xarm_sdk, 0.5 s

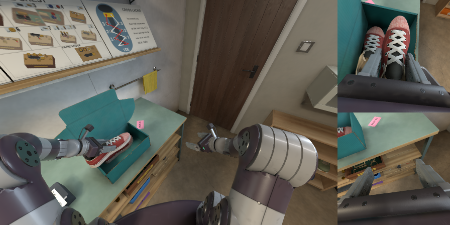R 397 -233 172, 70 41 -58, 51 -86 1, 94. L 434 231 187, 48 -51 -71, -73 -68 0, 53. Base. Camera 25 -15 709, 76 -14 -64, -18 -98 0
right.set_servo_cartesian([396.5, -232.7, 171.9, 179.3, -54.3, 30.9])
right.set_gripper_position(850)
left.set_servo_cartesian([433.8, 231.1, 187.5, -179.9, -44.7, -46.9])
left.set_gripper_position(480)
base.move(0.0, 0.0, 0.0)

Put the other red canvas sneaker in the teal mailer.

right.set_servo_cartesian([396.5, -232.9, 171.8, 179.4, -54.4, 30.9])
left.set_servo_cartesian([456.1, 183.8, 183.7, -179.9, -44.6, -45.9])
left.set_gripper_position(404)
